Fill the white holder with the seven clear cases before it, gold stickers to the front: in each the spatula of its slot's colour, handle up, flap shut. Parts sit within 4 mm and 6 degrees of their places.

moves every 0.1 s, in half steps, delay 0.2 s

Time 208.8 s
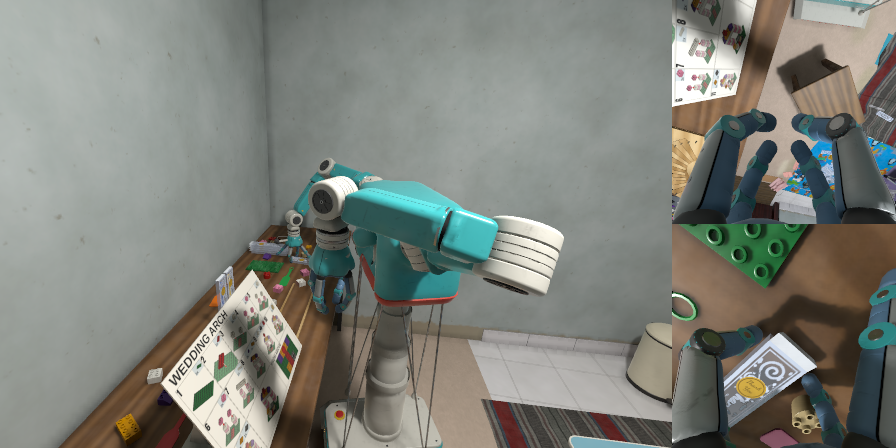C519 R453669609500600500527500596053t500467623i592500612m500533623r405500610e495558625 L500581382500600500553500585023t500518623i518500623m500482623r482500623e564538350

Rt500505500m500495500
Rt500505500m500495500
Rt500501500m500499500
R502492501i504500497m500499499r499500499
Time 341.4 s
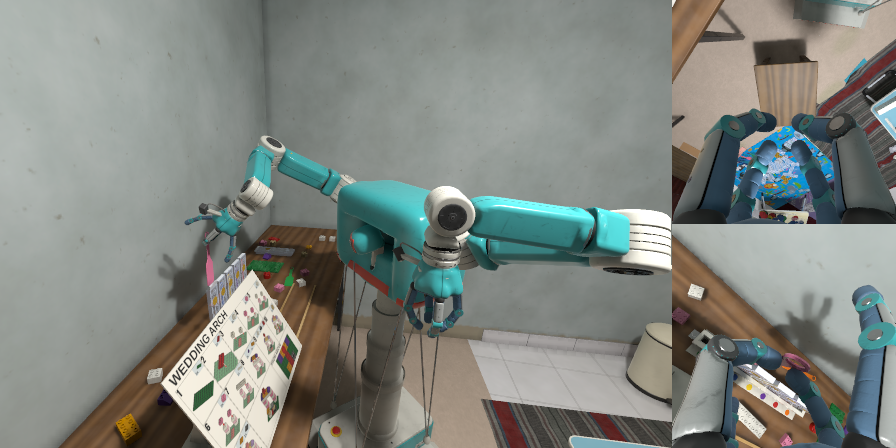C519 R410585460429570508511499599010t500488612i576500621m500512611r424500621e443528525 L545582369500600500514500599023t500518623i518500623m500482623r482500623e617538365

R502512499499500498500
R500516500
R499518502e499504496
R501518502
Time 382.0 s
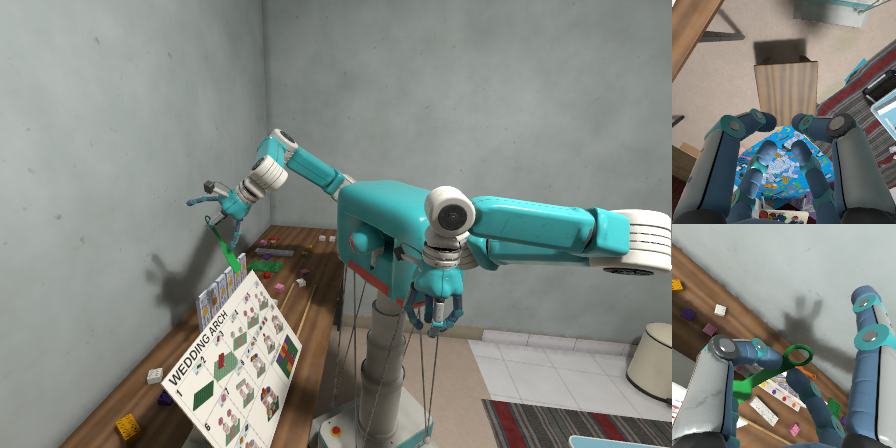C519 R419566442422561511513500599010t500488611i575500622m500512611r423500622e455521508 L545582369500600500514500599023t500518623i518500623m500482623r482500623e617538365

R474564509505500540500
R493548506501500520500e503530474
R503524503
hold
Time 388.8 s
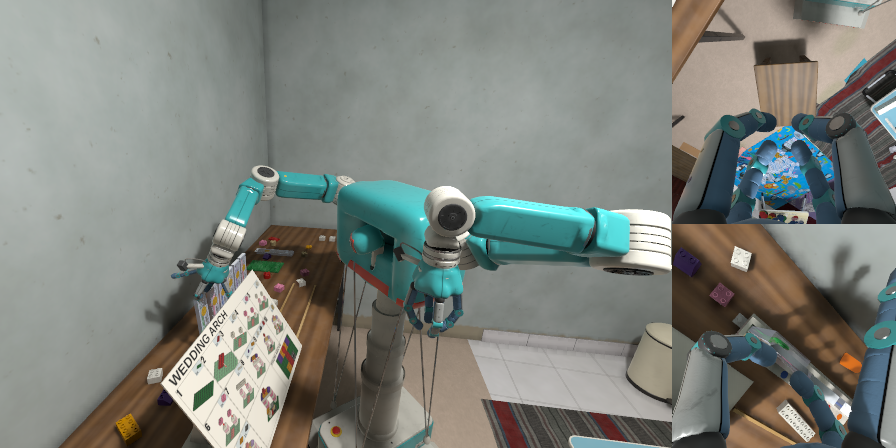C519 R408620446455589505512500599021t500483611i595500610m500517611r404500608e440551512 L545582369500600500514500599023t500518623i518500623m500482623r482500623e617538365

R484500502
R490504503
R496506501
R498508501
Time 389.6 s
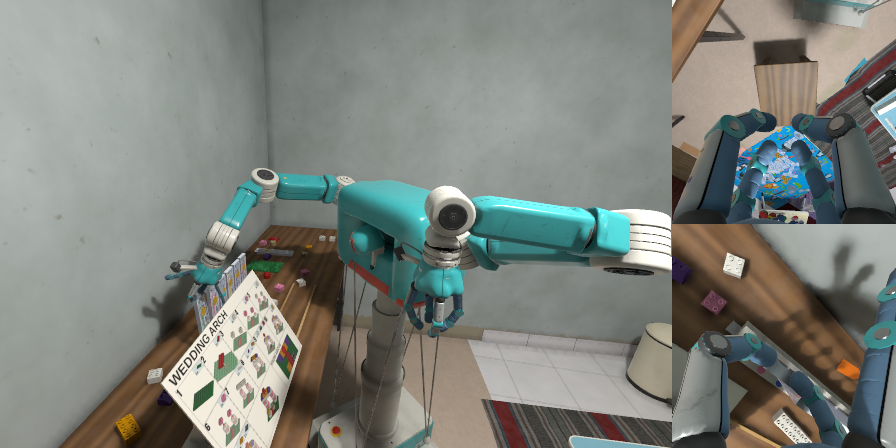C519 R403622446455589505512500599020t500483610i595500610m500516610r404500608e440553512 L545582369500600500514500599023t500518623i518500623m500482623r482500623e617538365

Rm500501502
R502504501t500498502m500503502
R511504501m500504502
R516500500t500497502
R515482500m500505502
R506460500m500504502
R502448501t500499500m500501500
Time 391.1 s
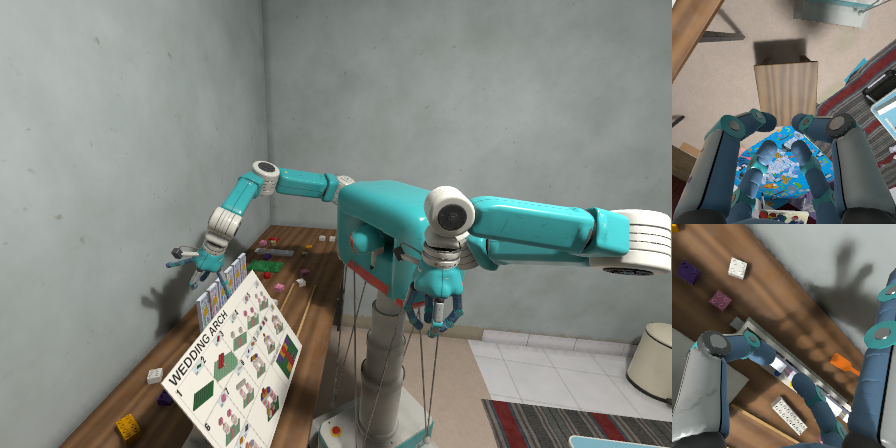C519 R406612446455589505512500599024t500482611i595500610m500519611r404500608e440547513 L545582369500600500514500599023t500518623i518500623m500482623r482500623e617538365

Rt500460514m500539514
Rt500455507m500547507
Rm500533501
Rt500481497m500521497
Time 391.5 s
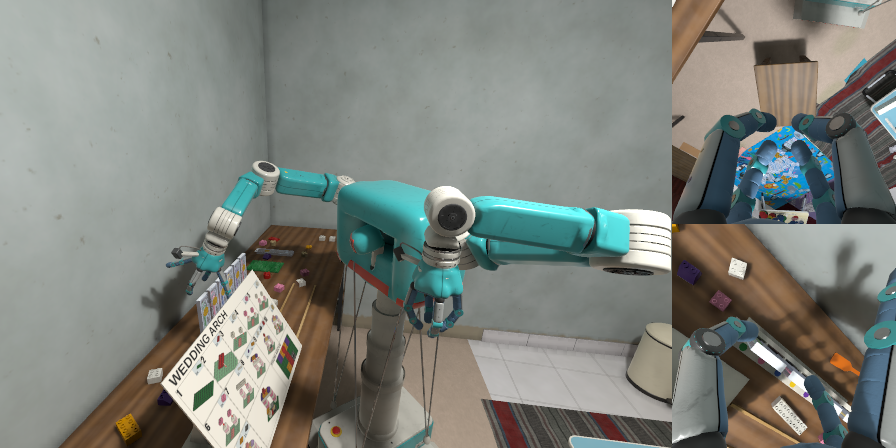C519 R406612446455589505512500599077t500454626i595500610m500544625r404500608e440547513 L545582369500600500514500599023t500518623i518500623m500482623r482500623e617538365

hold
hold
R504496528499500498500t500503500m500497500
R504496559499500496500t500513500m500489500
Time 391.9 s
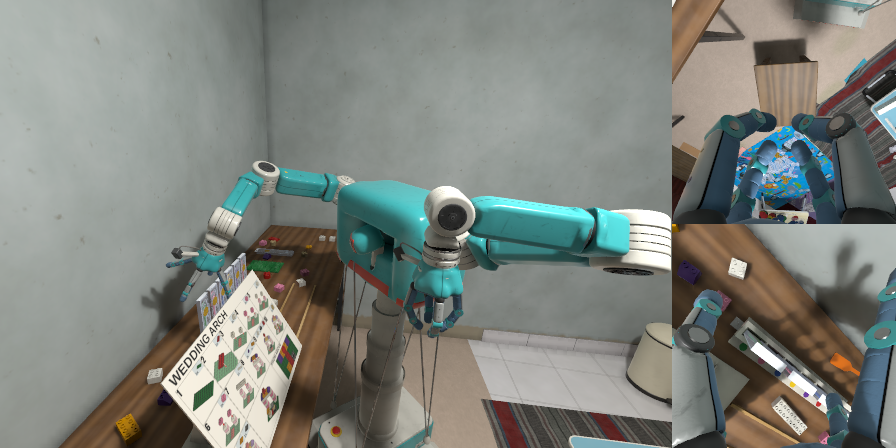C519 R406612446455589505512500599126t500428623i595500610m500572623r404500608e440547513 L545582369500600500514500599023t500518623i518500623m500482623r482500623e617538365

R504494592498500494500m500489500
R507492616500500492500t500510499m500490499
R508492626500500492500t500506499m500490499e484472623
R508492628500502492500t500505500m500489500
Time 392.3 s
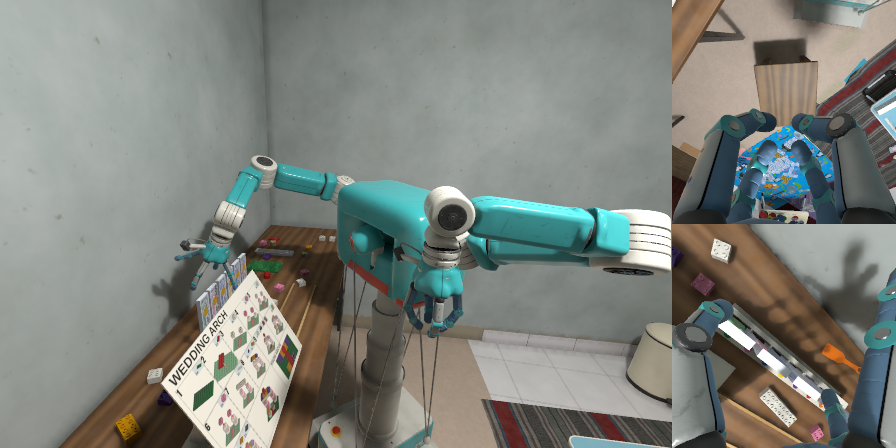C519 R407611464459591505512501599107t500441623i595500610m500561624r404500608e435543531 L545582369500600500514500599023t500518623i518500623m500482623r482500623e617538365

R508492626499500490500t500505500m500488500
R508494628499500490500t500505500m500488500
R508494628499500490500t500507500m500488500
R508492626500500492500t500508500m500488500
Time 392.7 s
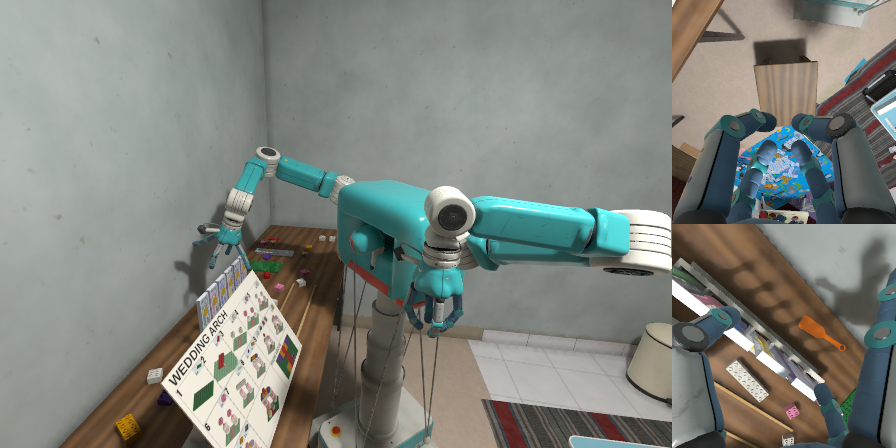C519 R409610492465594504512501599088t500447623i595500610m500548623r404500608e436539559 L545582369500600500514500599023t500518623i518500623m500482623r482500623e617538365

R506492627500500492500t500508500m500489500
R506494629501500489500t500508500m500495500e555498611
R506498627501500489500t500507500m500495500
R507504625500500492500m500498500
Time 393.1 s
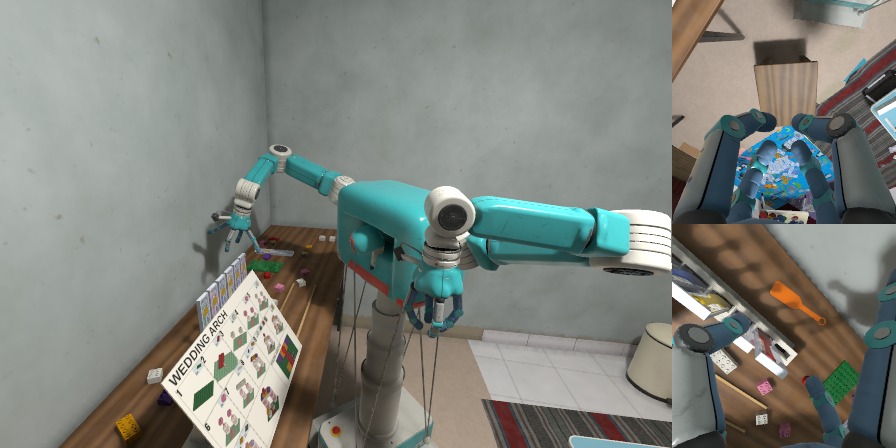C519 R410609516470595503512501599069t500455623i595500610m500537623r404500608e442539580 L545582369500600500514500599023t500518623i518500623m500482623r482500623e617538365

R507518623500502492500t500507499i500500499m500487497r502500502
R506526621500502492500t500503500i501500499m500499500r500500501
R505536619500500492500t500505500
R505544617500500492500t500507499i502500498m500495499r501500500
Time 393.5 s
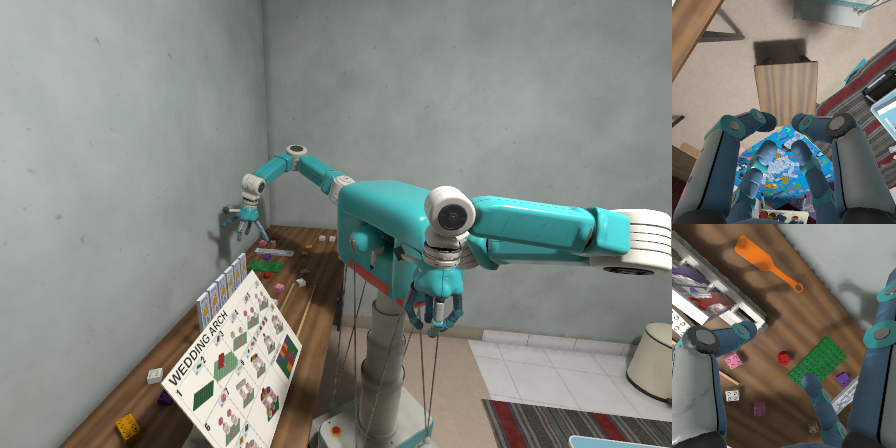C519 R412612543477597503513500599055t500462623i594500610m500530622r404500609e457541601 L545582369500600500514500599023t500518623i518500623m500482623r482500623e617538365

R506548614499500490500t500503500i503500497m500503500r500500499
R507550616499500490500r498500498
R505550619500500492500i502500498m500505501e544510525
R505550617500500492500
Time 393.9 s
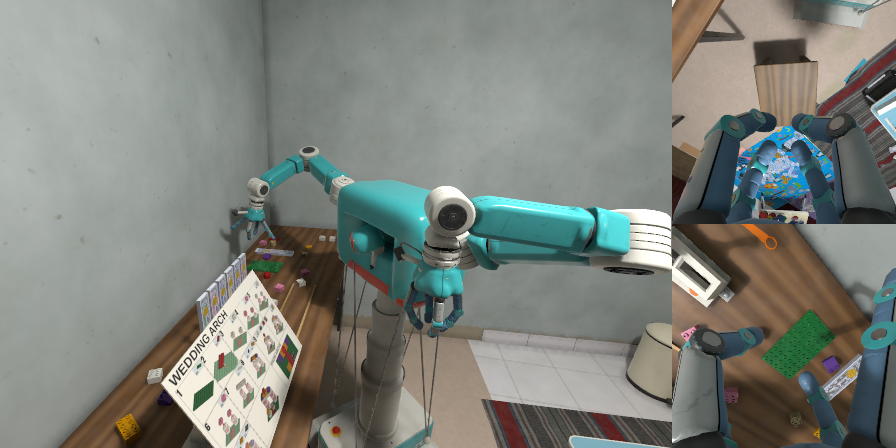C519 R414622569484599502513500599049t500467623i593500611m500530622r407500611e472543612 L545582369500600500514500599023t500518623i518500623m500482623r482500623e617538365

R504548613500500492500
R505550617500500492500i502500498
R507550616500498492500
R507550616500498492500i502500498
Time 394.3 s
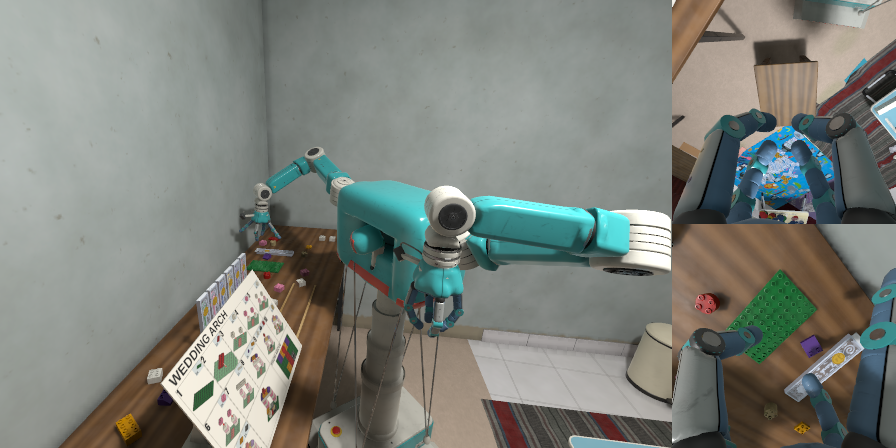C519 R415634594491600501513500599054t500467623i593500612m500534623r405500610e479545616 L545582369500600500514500599023t500518623i518500623m500482623r482500623e617538365

R504548613500500492500i502500498
R504546607500500492500
R503536586i502500498
R502524562499498496500
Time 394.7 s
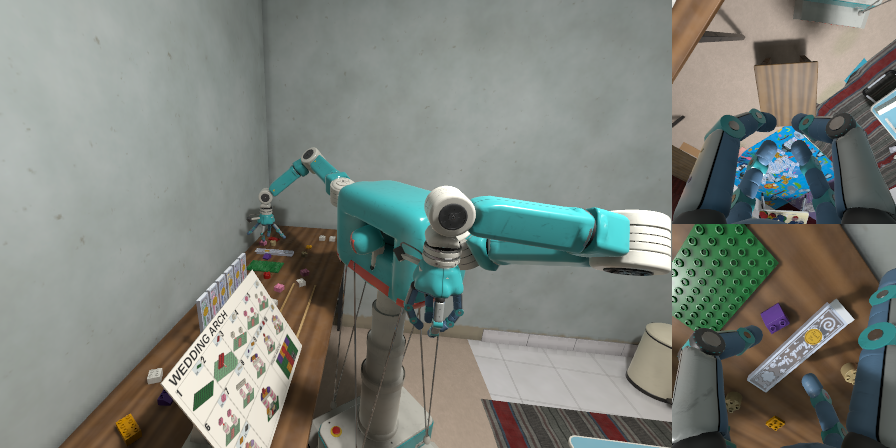C519 R417645619497600500513500599054t500467623i591500613m500534623r405500610e476546615 L545582369500600500514500599023t500518623i518500623m500482623r482500623e617538365

R502512531
R501502510
Ri504500497
hold
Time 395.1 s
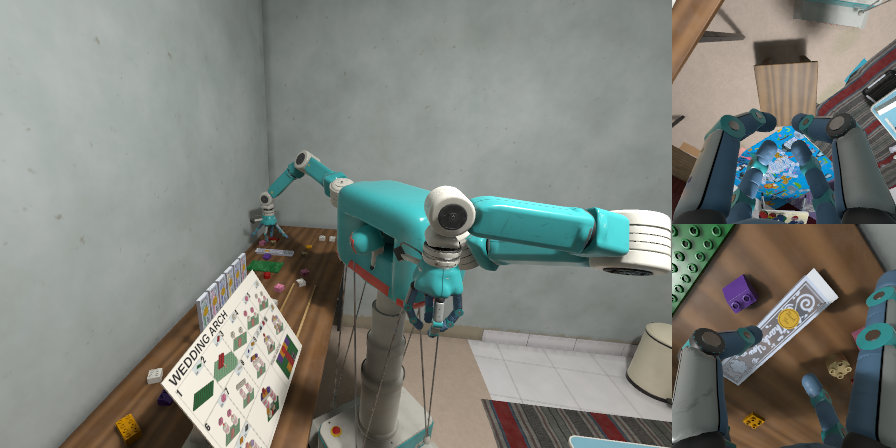C519 R417650631500600499512501599054t500467623i590500614m500534623r405500610e469548612 L545582369500600500514500599023t500518623i518500623m500482623r482500623e617538365

hold
Ri503500497
R501500498i503500497
R501500498i503500497
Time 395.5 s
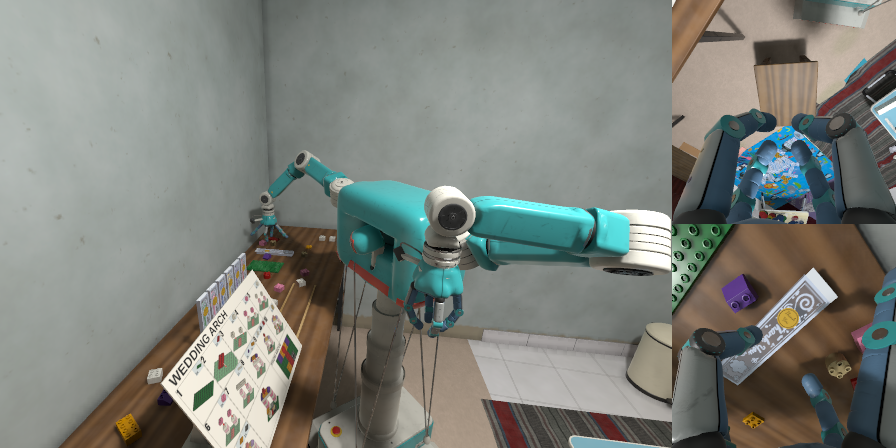C519 R417650631500600500512500599054t500467623i593500611m500534623r405500610e469548612 L545582369500600500514500599023t500518623i518500623m500482623r482500623e617538365

Ri502500498
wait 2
R489514499i502500498
R479532498i504500496
R472544497502498499500e457538479
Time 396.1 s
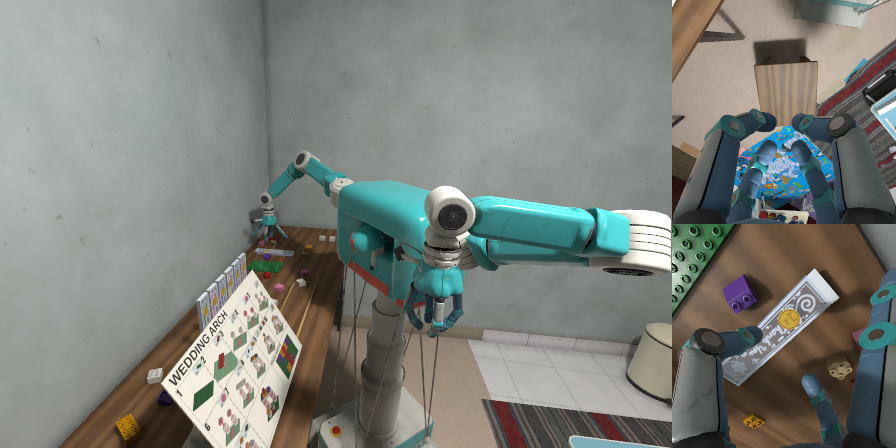C519 R418650630500600500512500599054t500467623i592500612m500534623r405500610e469548612 L545582369500600500514500599023t500518623i518500623m500482623r482500623e617538365

R473550499e462548481
R484548500e472546487
R494540500e481536491
R500536500e488530493
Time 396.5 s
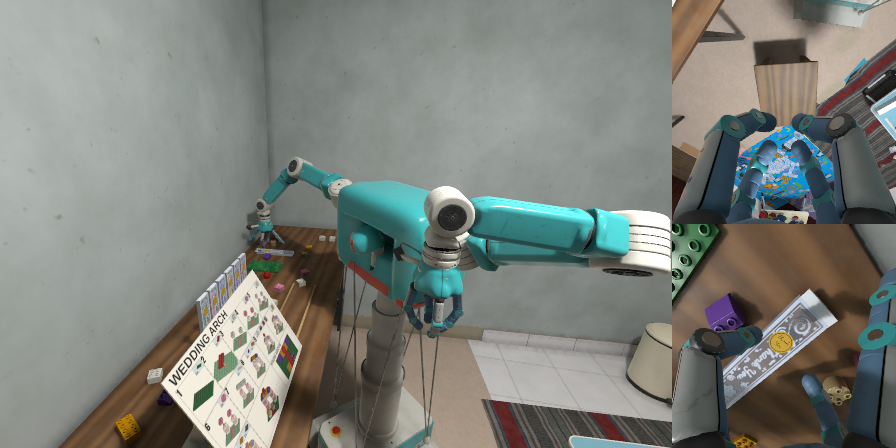C519 R412659630501600500511500599054t500467623i592500612m500534623r405500610e460556608 L545582369500600500514500599023t500518623i518500623m500482623r482500623e617538365

R500530500e488528493
R501516502e493516496
R500504500e499504498
hold
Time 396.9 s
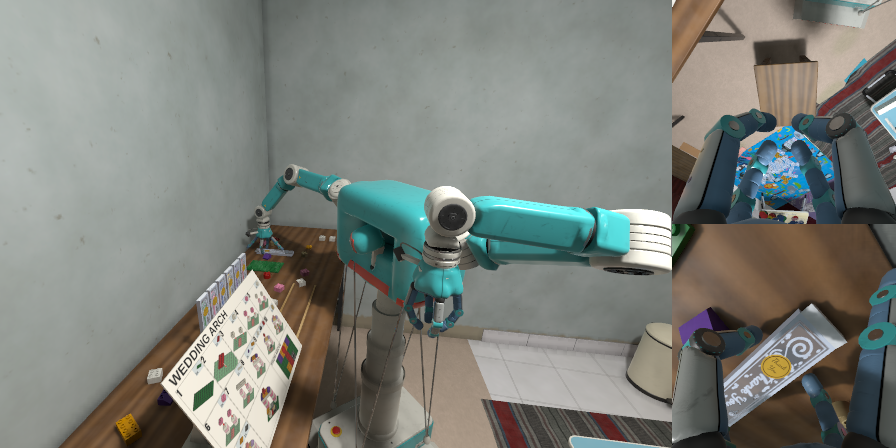C519 R411668630500600500511500599054t500467623i592500612m500534623r405500610e457563606 L545582369500600500514500599023t500518623i518500623m500482623r482500623e617538365

hold
hold
hold
hold
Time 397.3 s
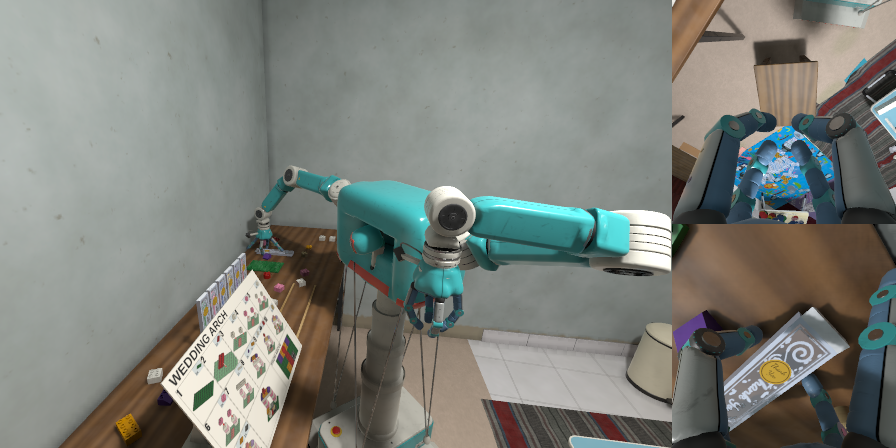C519 R411669630500600500511500599054t500467623i592500612m500534623r405500610e456564606 L545582369500600500514500599023t500518623i518500623m500482623r482500623e617538365

R501496502
hold
R501498502
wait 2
Rt500504500m500495500r499500499
hold
Rt500505500m500495500
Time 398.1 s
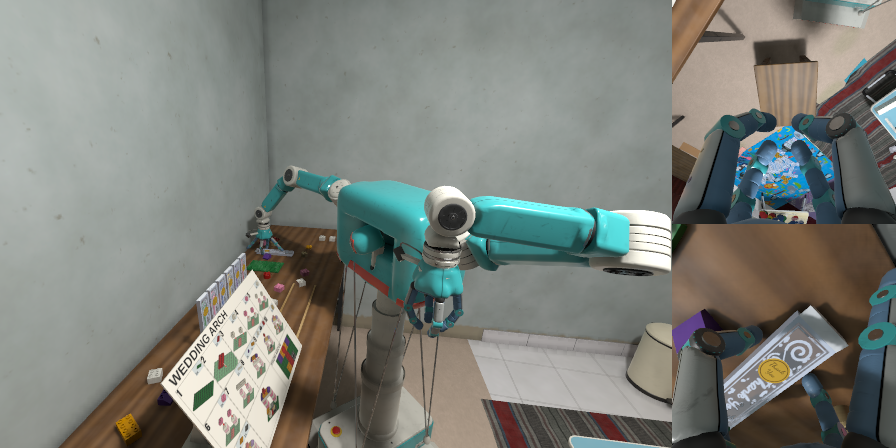C519 R411669630500600500511500599054t500467623i592500612m500534623r405500610e456564606 L545582369500600500514500599023t500518623i518500623m500482623r482500623e617538365

Rt500504500m500495500
Rt500504500m500495500
Rt500505500m500495500
Rt500502499i504500497m500496498r499500499
Ri502500498m500496498r501500500
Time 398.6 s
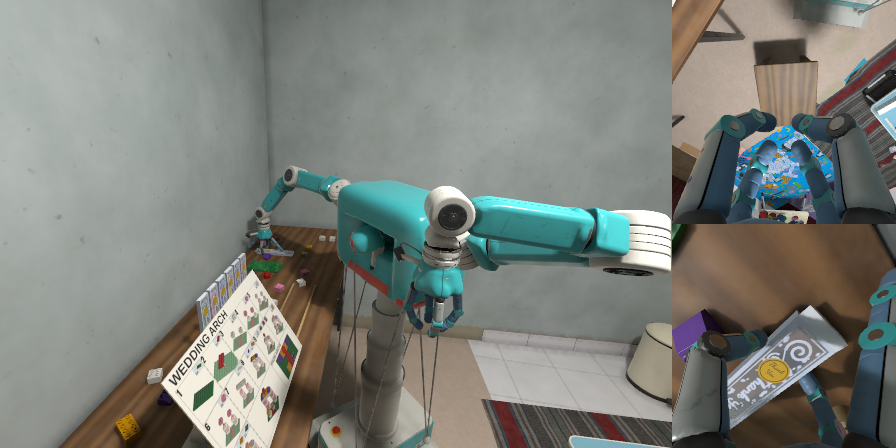C519 R411669630500600500511500599043t500472623i592500612m500528624r406500610e456564606 L545582369500600500514500599023t500518623i518500623m500482623r482500623e617538365

R508498500i501500499
R522496498m500497499
R532494497i497500502r499500499
R536496496
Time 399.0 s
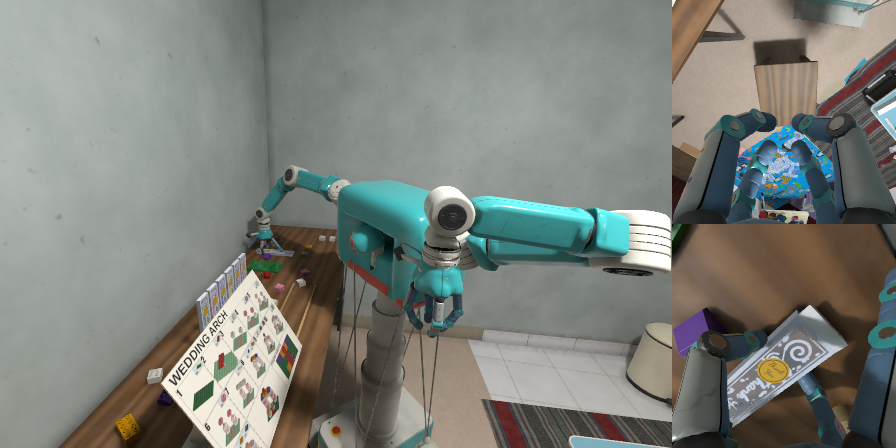C519 R412669630500600500511500599042t500472623i593500611m500527623r409500613e457563606 L545582369500600500514500599023t500518623i518500623m500482623r482500623e617538365

R529498498
hold
R502498499
hold
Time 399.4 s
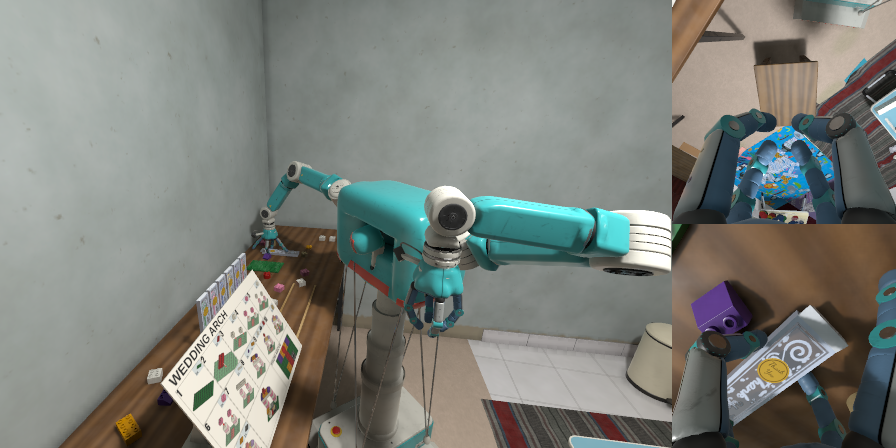C519 R419668629500600500511500599042t500472623i590500613m500527623r410500614e460559608 L545582369500600500514500599023t500518623i518500623m500482623r482500623e617538365

hold
Rt500501500m500499500r499500499
Rt500499500m500499500r499500500
R500496500t500498500m500502500
Rt500497500m500503500
Rt500496500m500504500
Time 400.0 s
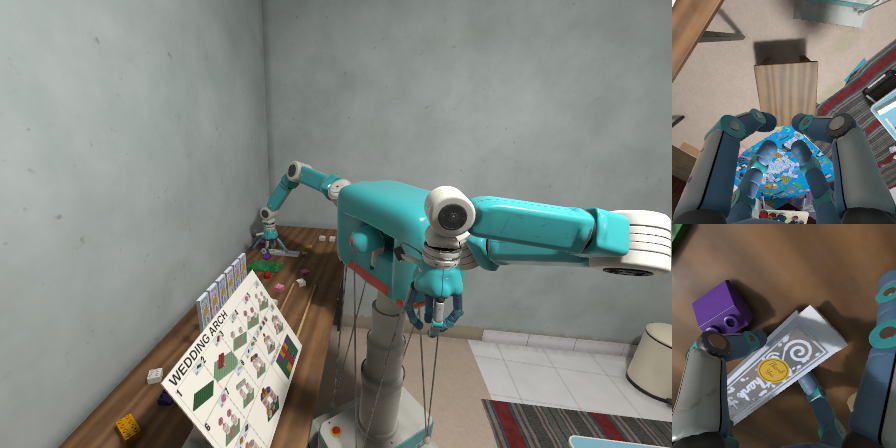C519 R419668629500600500511500599044t500471623i590500613m500528623r410500614e460559608 L545582369500600500514500599023t500518623i518500623m500482623r482500623e617538365

Rt500497500i502500499m500505500r499500499
Ri504500497r496500497
Rt500499500i504500497r496500496
Ri503500497r496500496
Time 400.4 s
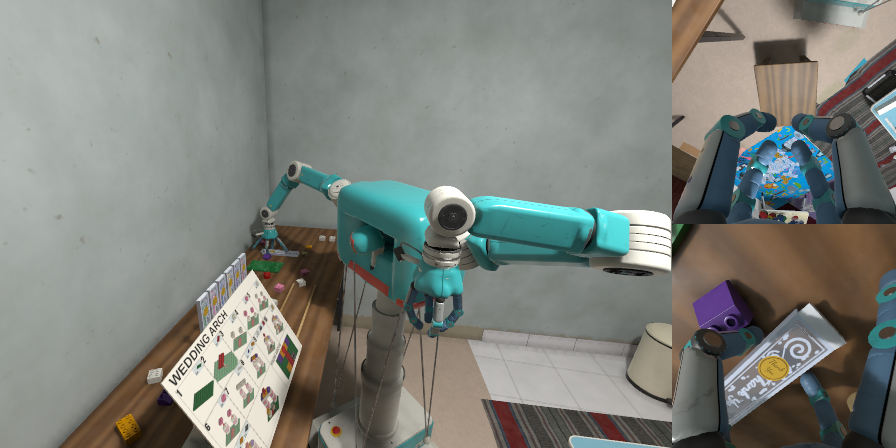C519 R419668629500600500511500599052t500467623i592500612m500532623r409500613e460559608 L545582369500600500514500599023t500518623i518500623m500482623r482500623e617538365

Rr498500498
R498492501i502500498r497500497
R494484502r497500497
R482484503
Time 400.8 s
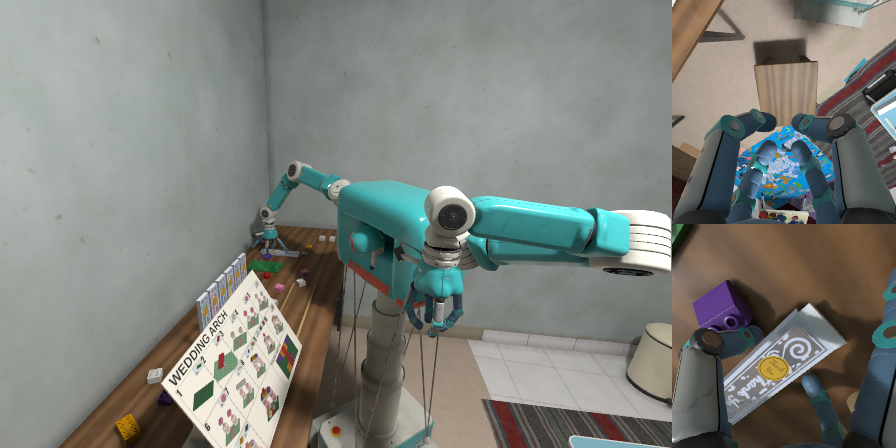C519 R419668629500600500511500599054t500467623i595500610m500534623r407500612e460559608 L545582369500600500514500599023t500518623i518500623m500482623r482500623e617538365

R464490504r497500497
R462504504
R478516502500498500500
R494516500
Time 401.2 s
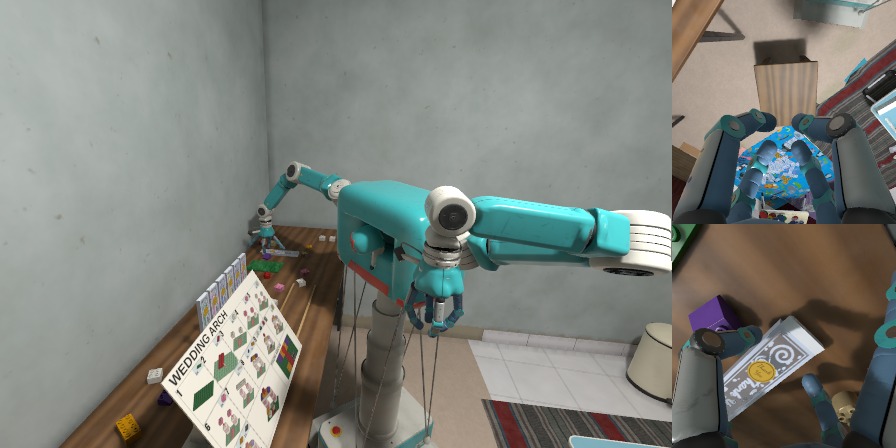C519 R413666630500600500511500599054t500467623i596500609m500534623r408500612e459559608 L545582369500600500514500599023t500518623i518500623m500482623r482500623e617538365

hold
hold
hold
Rt500505500m500495500r496500496
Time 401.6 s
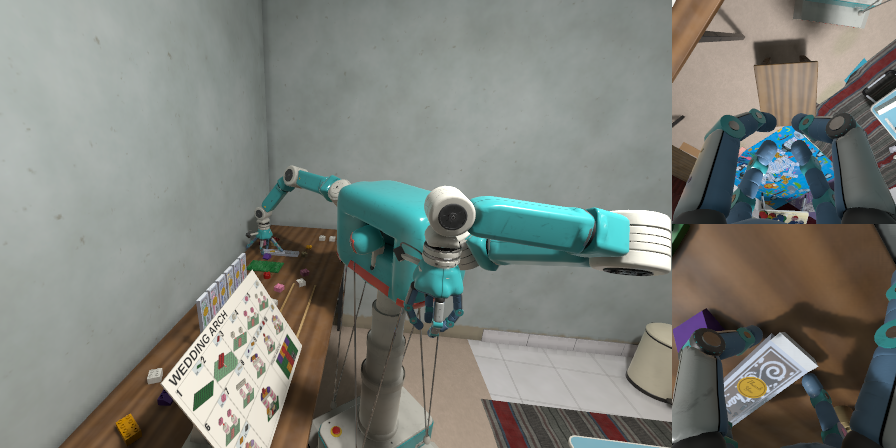C519 R411669630500600500510500599054t500467623i596500609m500534623r408500612e457564606 L545582369500600500514500599023t500518623i518500623m500482623r482500623e617538365

R501498502
Rm500495500
R500498500t500505500m500495500
Rt500505500m500495500
Rt500501500m500499500
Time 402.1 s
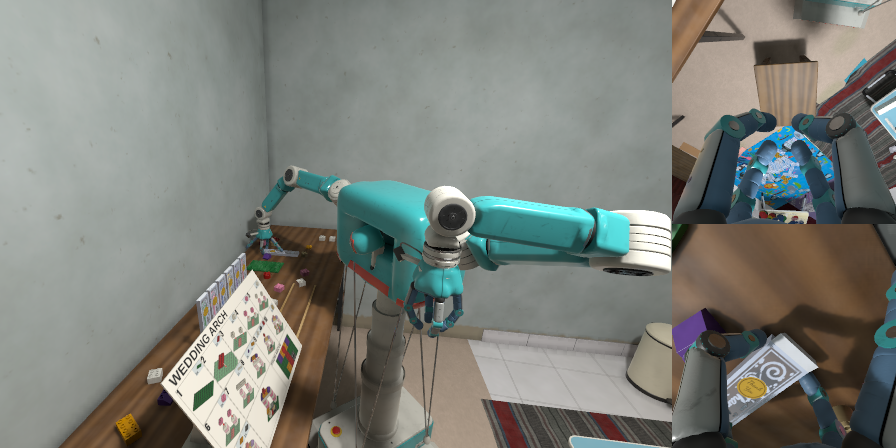C519 R411669630500600500510500599045t500471623i596500609m500529623r408500612e457564606 L545582369500600500514500599023t500518623i518500623m500482623r482500623e617538365

Ri499500501m500498499r497500497
hold
R502484499i498500502r497500498
R504460501
R510430499m500499500
R516402500i499500501r499500499
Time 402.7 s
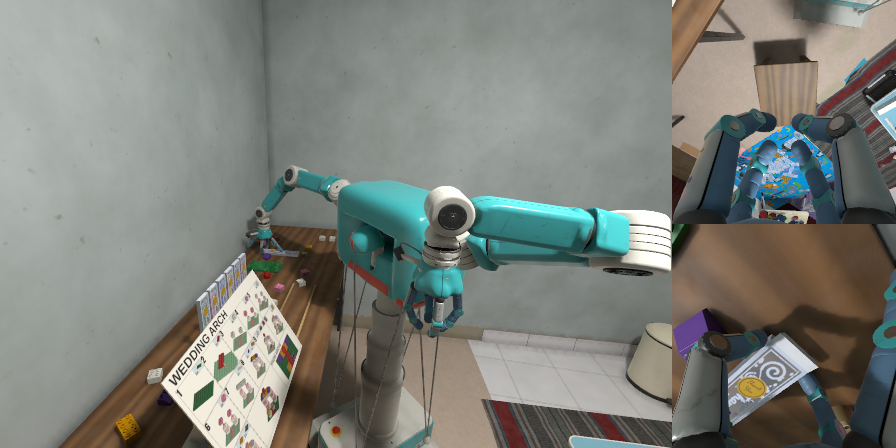C519 R411668630500600500510500599043t500472623i595500609m500528623r408500612e457563606 L545582369500600500514500599023t500518623i518500623m500482623r482500623e617538365

R524386498499500502500i499500501
R534382497499500504500t500502499r501500501
R543384497500500506500m500498499e608446537
R549384497500500506500
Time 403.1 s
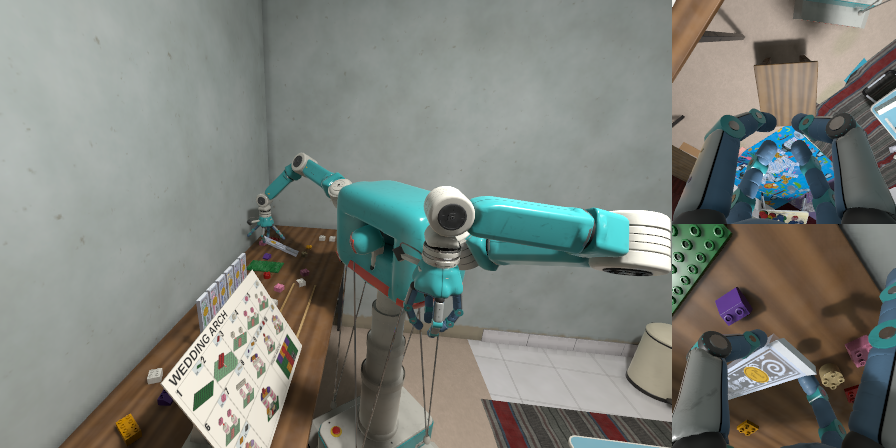C519 R414648630499600500510500599044t500472623i594500611m500528623r406500610e468549612 L545582369500600500514500599023t500518623i518500623m500482623r482500623e617538365

R549388491500500506500t500501500r500500499
R546394485502500508500
R536420459502500506500m500498500
R523452423499502504500e545482498
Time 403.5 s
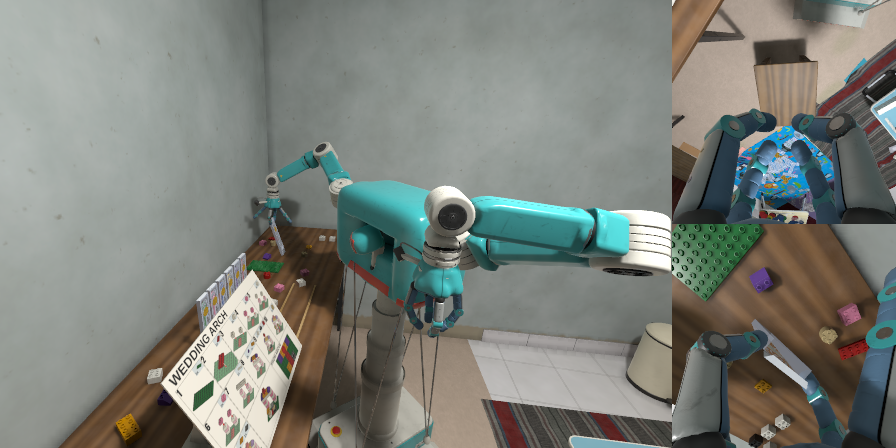C519 R424624628494600500510500599043t500472623i593500611m500528623r406500611e492538618 L545582369500600500514500599023t500518623i518500623m500482623r482500623e617538365

R511476395499502504500e522490498
R505488382499500504500e503492497
R506492378499500504500e489494497
R508492378499500504500e479498498
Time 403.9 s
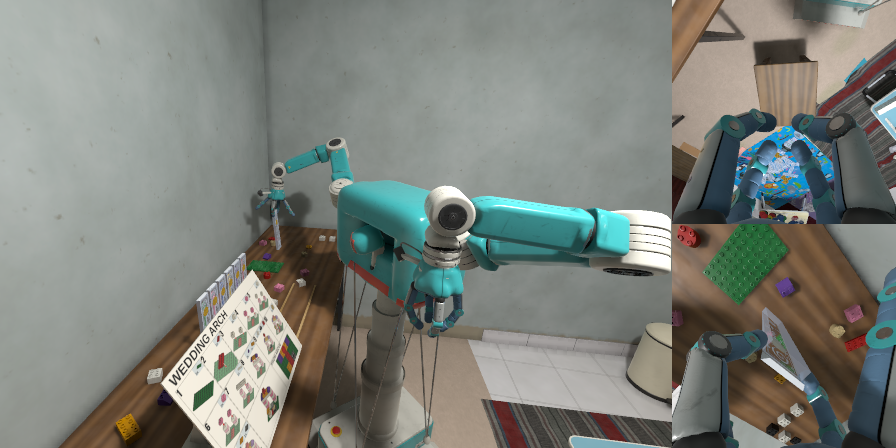C519 R429612613489599501511500599043t500472623i593500611m500528623r409500613e503533618 L545582369500600500514500599023t500518623i518500623m500482623r482500623e617538365

R508492376499502504500e466502497
R506492378499502504500e453508494
R506492378499502504500e438514492
R506492378499502504500e425520489
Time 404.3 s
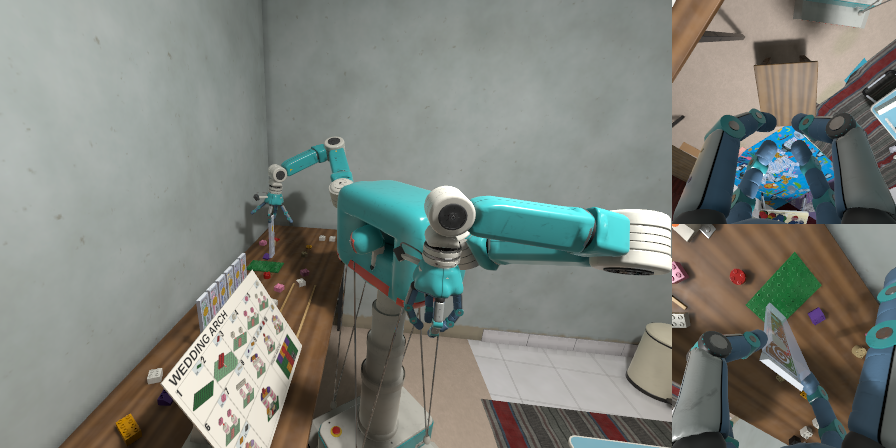C519 R430610586485599502511500599043t500472623i593500611m500528623r409500613e499533617 L545582369500600500514500599023t500518623i518500623m500482623r482500623e617538365

R506492378499500504500
R508492378499500504500
R506490378499502504500
R507490380499502504500
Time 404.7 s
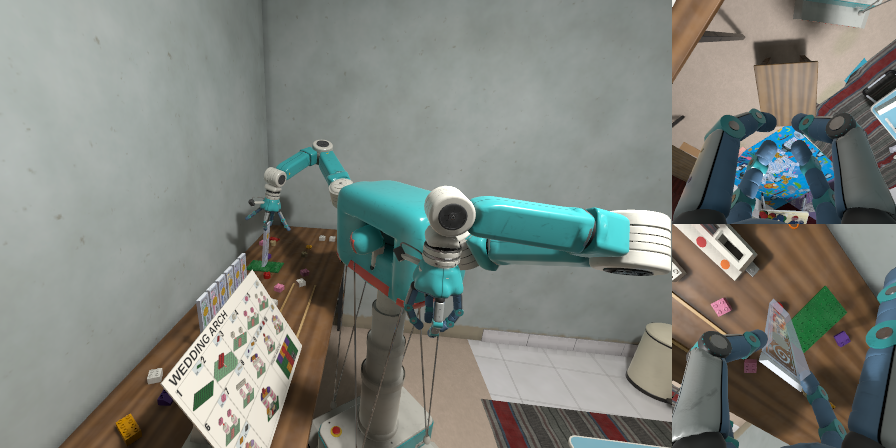C519 R431609559482598502512500599043t500472623i593500611m500528623r409500613e483537615 L545582369500600500514500599023t500518623i518500623m500482623r482500623e617538365

R507492397499502504500
R504494424
R504494453501500502500
R503496481
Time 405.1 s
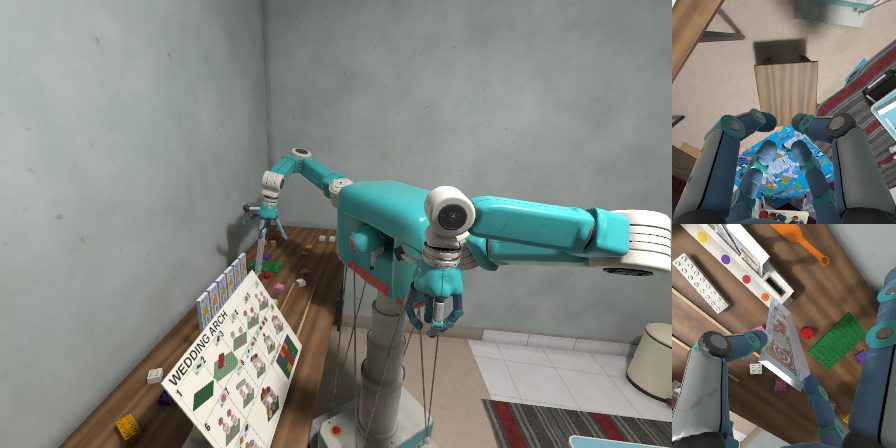C519 R432607534479598502512500599043t500472623i593500611m500528623r409500613e459546603 L545582369500600500514500599023t500518623i518500623m500482623r482500623e617538365

hold
hold
hold
hold
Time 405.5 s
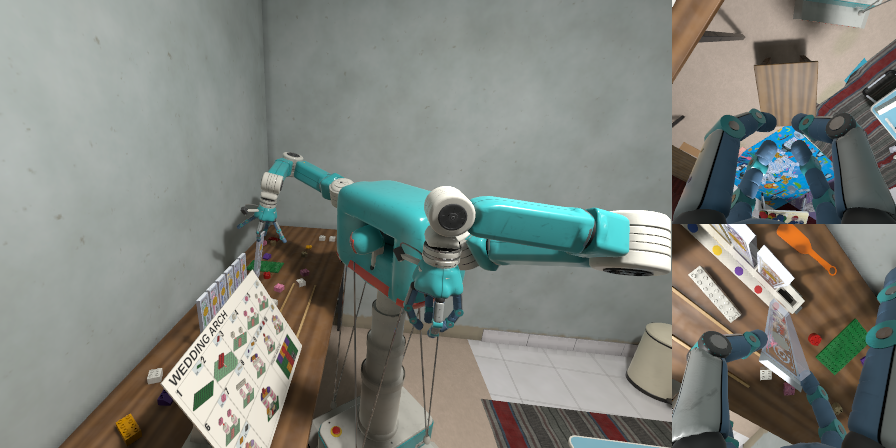C519 R433607528478597503513500599043t500472623i593500611m500528623r409500613e452548598 L545582369500600500514500599023t500518623i518500623m500482623r482500623e617538365

Rt500504499m500495499r497500498
Rt500505498i498500501m500494498r499500499
Ri497500502m500493498
Ri496500503r501500501
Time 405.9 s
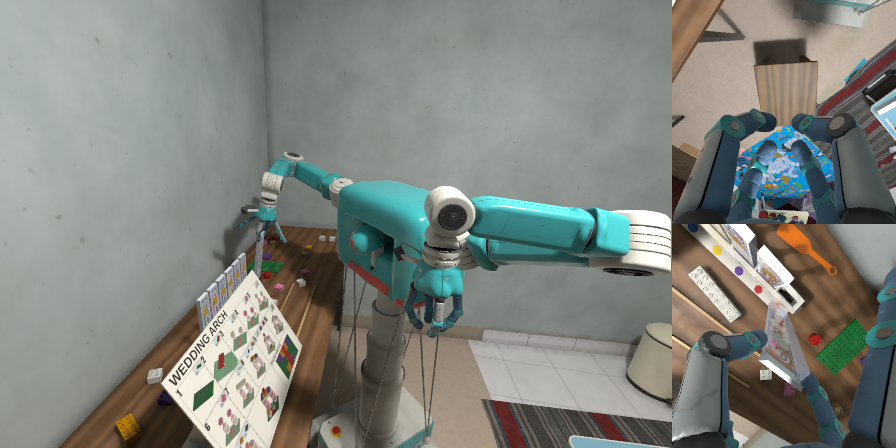C519 R433607528478597503512500599043t500472623i593500611m500528623r409500613e452548598 L545582369500600500514500599023t500518623i518500623m500482623r482500623e617538365

Rt500504499i495500504r503500502
Ri495500504r504500503
R499498502498500501500r502500502
R487502514493500498500i498500501r503500502
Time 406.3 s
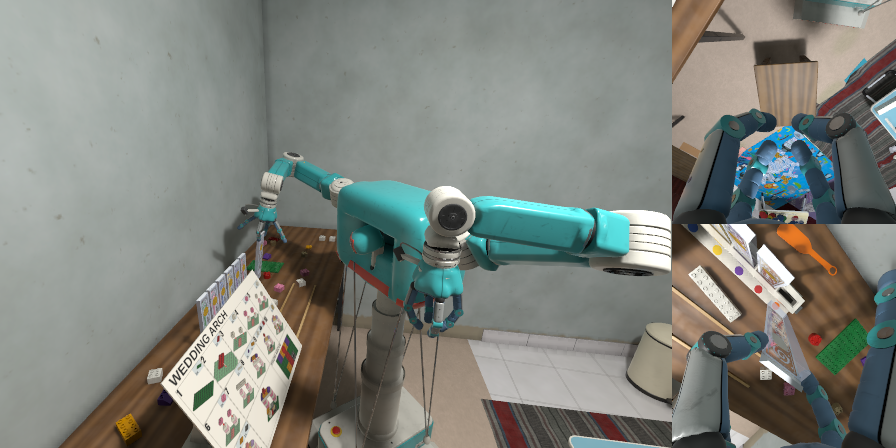C519 R433607528478597503512500599041t500473623i590500614m500528623r409500613e452548598 L545582369500600500514500599023t500518623i518500623m500482623r482500623e617538365

R472504528486498494500
R458506543476498490500r501500501
R450508551472498489500i499500500r501500501
R454506546475498492500
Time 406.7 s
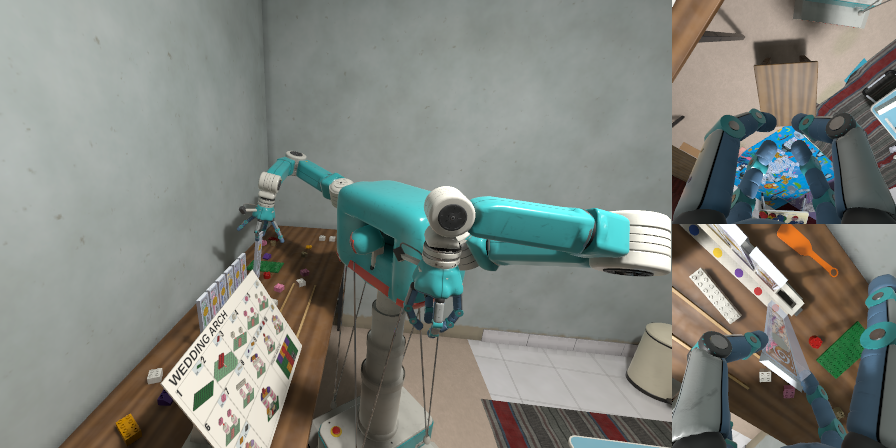C519 R430608531480598497512505599042t500473623i586500617m500528623r413500616e457547602 L545582369500600500514500599023t500518623i518500623m500482623r482500623e617538365

R466506534482498495500r498500499
R482510517491498498500
R493514506
R500516500
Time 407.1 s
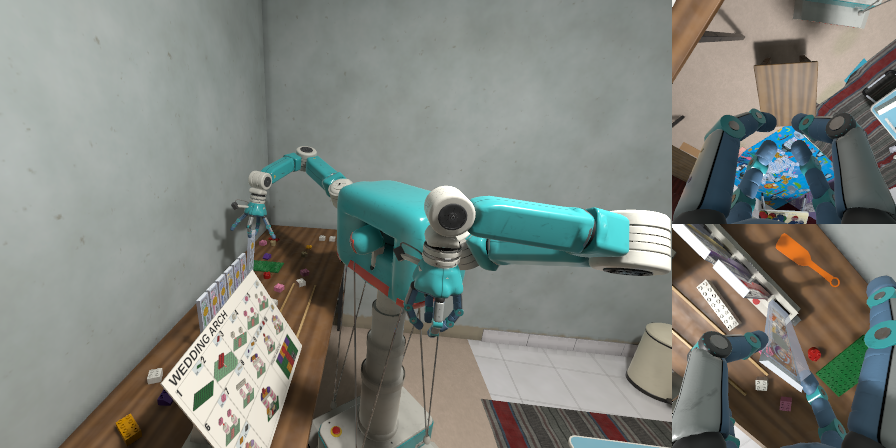C519 R420610540487597479512522597042t500473623i584500617m500528623r413500616e468543609 L545582369500600500514500599023t500518623i518500623m500482623r482500623e617538365

R502516501
R502510506
R502508506502500499500
R500508485512500497500
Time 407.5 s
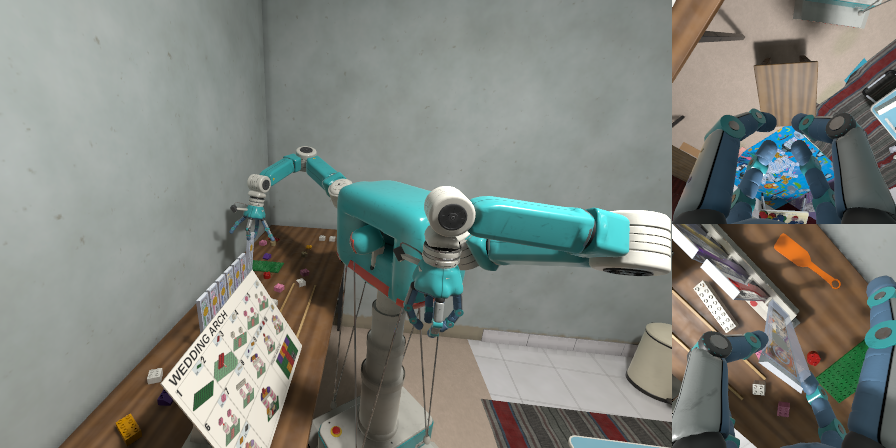C519 R420613540487597478511523597041t500473623i584500617m500527623r412500616e467543609 L545582369500600500514500599023t500518623i518500623m500482623r482500623e617538365

R498514461524500496500
R493518452527500499500e426536450
R493522458523502500500
R496520472515502500500
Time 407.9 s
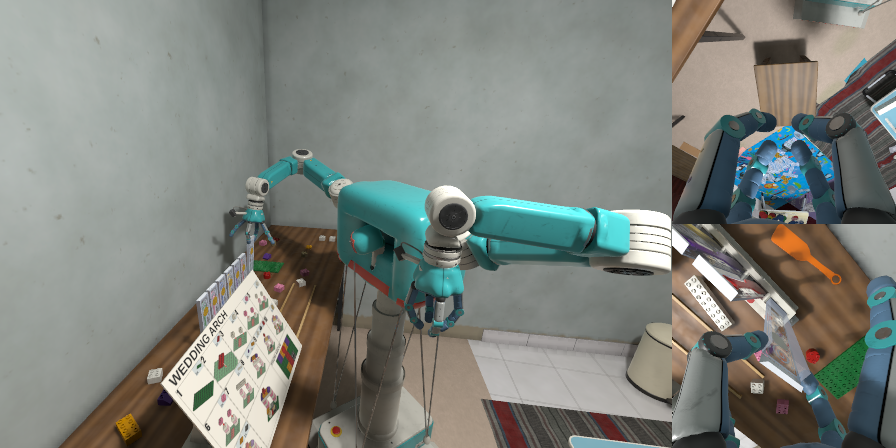C519 R419616537489599487511514598041t500473623i584500617m500528623r412500616e461547606 L545582369500600500514500599023t500518623i518500623m500482623r482500623e617538365

R502520485508500498500
R502516491
R500512494504500499500
R499506498
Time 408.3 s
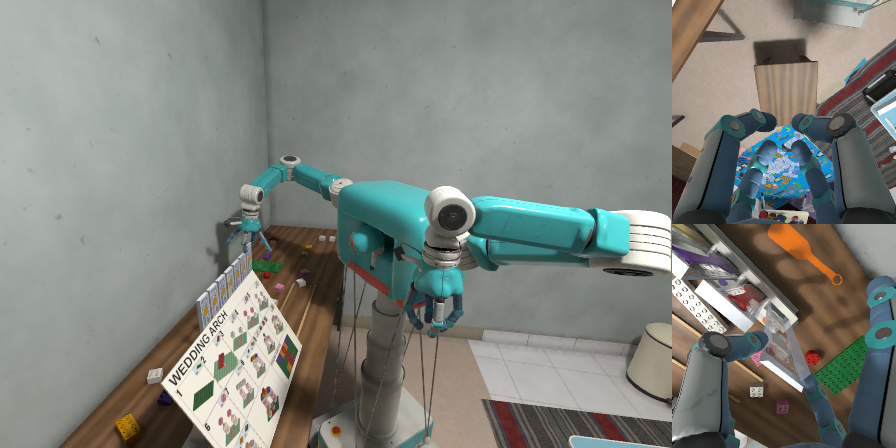C519 R418621531489599499512502599041t500473623i584500617m500527623r412500616e450553597 L545582369500600500514500599023t500518623i518500623m500482623r482500623e617538365

R500500500
hold
hold
Rt500502499m500497499r499500499
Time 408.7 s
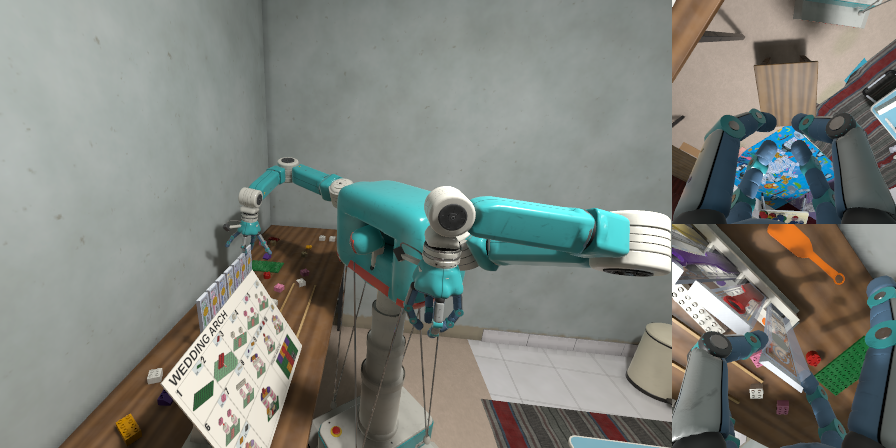C519 R418623530490599501512500599041t500473623i584500617m500527623r412500616e449554596 L545582369500600500514500599023t500518623i518500623m500482623r482500623e617538365

Rt500499500m500499500r499500500
Rt500498500m500502500
Rt500497500m500503500
Rt500497500m500505500r499500500
Rt500497500
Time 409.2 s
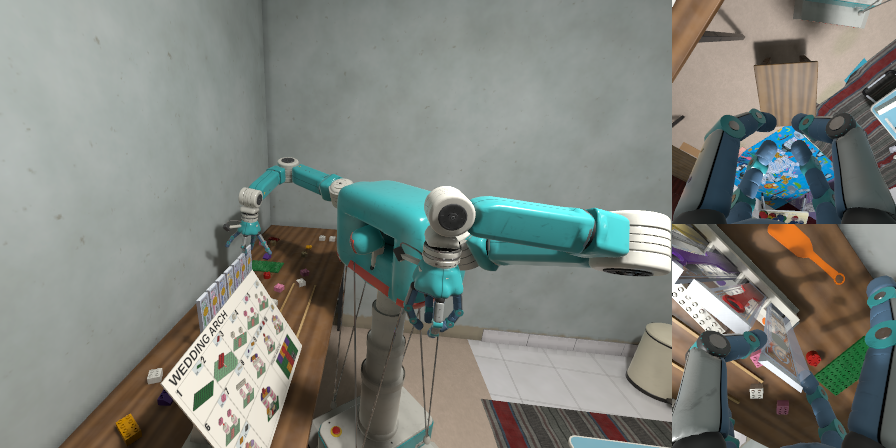C519 R418623530490599501512500599043t500471623i584500617m500528623r413500616e449554596 L545582369500600500514500599023t500518623i518500623m500482623r482500623e617538365

Rr501500501
Rr501500501
Ri503500498r498500498
Ri504500497r496500497
